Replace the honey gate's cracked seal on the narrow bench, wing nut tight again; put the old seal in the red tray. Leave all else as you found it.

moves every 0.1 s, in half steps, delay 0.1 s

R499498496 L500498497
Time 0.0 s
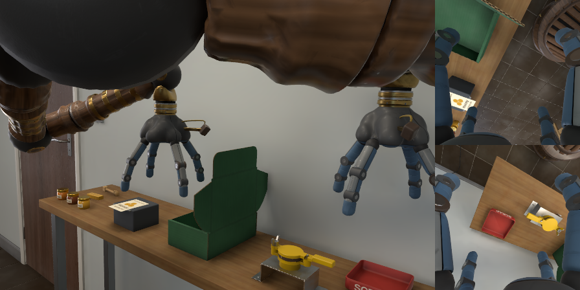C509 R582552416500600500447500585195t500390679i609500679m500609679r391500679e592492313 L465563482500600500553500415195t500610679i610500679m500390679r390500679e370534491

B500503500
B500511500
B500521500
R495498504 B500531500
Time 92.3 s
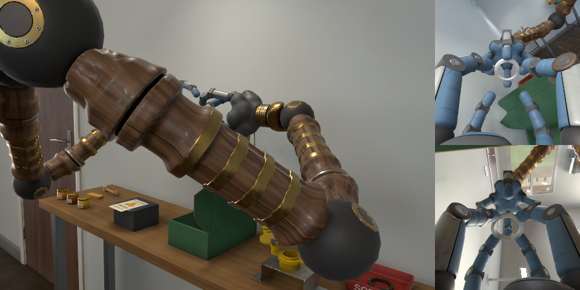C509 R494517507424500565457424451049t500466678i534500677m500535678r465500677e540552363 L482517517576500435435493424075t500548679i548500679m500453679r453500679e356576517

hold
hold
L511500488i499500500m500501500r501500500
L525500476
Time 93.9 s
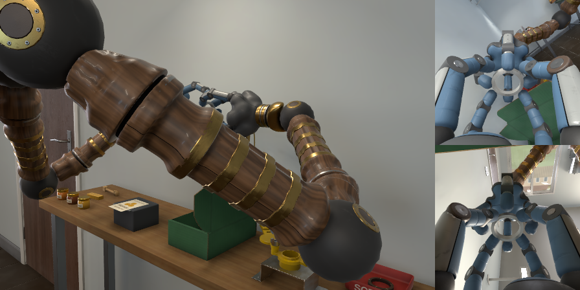C509 R494517507424500565457424451049t500466678i534500677m500535678r465501677e540552363 L491517509576500435435493424063t500540679i543500679m500457679r457500679e360576518

Lt500495500
Rt501536478i451501464m500449462r549499466 Lt500499499i497500499m500503499r502500499
Lt500486493i478500491m500522491r522500491
Lt500473485i460500479m500540479r540500479
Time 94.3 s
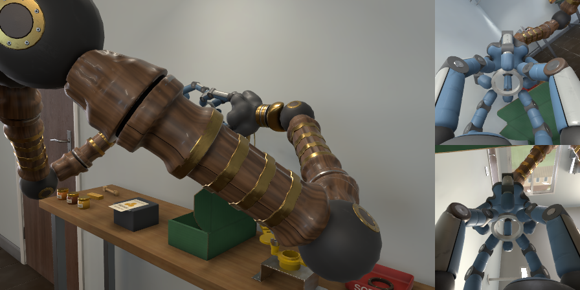C509 R494517507424500566457424451049t500466678i533501677m500535678r465500677e540552363 L491517509576500435435493424054t500535678i538500678m500462678r461500678e360576518

Lt500465478i453500469m500548469r548500469
Li457500472m500545471r544500472
Li458500473r543500473
hold
Lt500467480
hold
Rt501528485i460500475m501459474r539500477
Rt500510496i485500494m500484494r515500494
Rt500499500i500500501m500500501r500500501
Rt500499500i501500500m500501500r499500500
Rt500499499i501500499m500501499r499500499
Rt500499499i501501499m500502499r499500499
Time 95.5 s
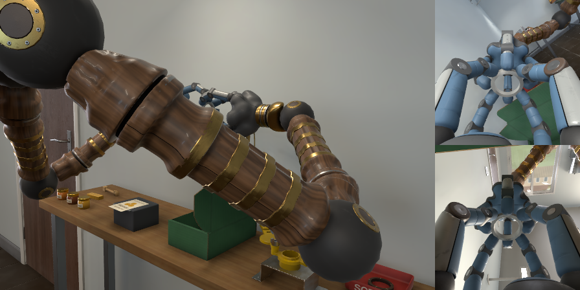C509 R494517507424500565457424451055t500462678i536500678m499537678r461500678e540552363 L491517509576500435435493424049t500533677i534500676m500464676r465500676e360576518

Rt500495500i506500500m500506500r495500500
Rt500493500i508500500m500508500r493500500
Rt500494501i507500501m500506501
Rr497500501
Ri502500501r500500501
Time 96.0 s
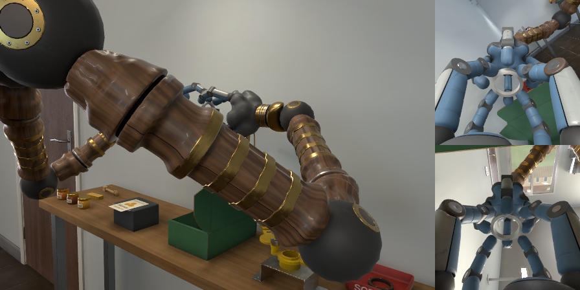C509 R494517507424500565457424451070t500455679i544500678m499544679r455500679e540552363 L491517509576500435435493424049t500533677i534500676m500464676r465500676e360576518

hold
hold
R503498492 L481498511
R508498488 L461498528501500502500e485496497
R508498488 L453498537504498507500
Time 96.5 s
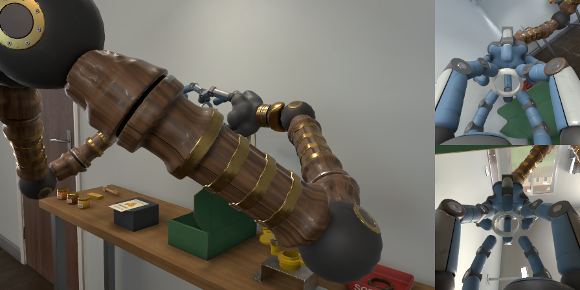C509 R495517506424500565457424451070t500455679i544500679m499545679r455500679e540552362 L487517513576500435435493424049t500533677i534500676m500464676r465500676e358576517

R508498488500500497500 L449500538505496515500
R510498487496500493500 L449508538507494520500
R510496487490498488500 L452516536509492523500
R511496488487498485500 L457528529511490528500e453466519
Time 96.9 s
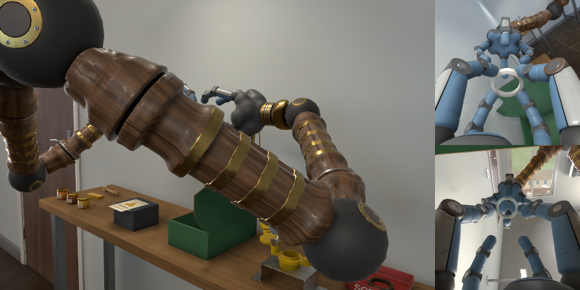C509 R497517504424507565453425453070t500455679i544500679m499545679r456500679e542548360 L476520522578514439441488420049t500533677i534500676m500464676r465500676e347569521

R511496488486500483500e539436496 L460538524512488529500e455466515
R510496487484500482500 L469548516514488532500e456462516
R510494487483498477500 L475554508514488535500e462458520
R509496489482498476500 L481556506514486538500e468456524
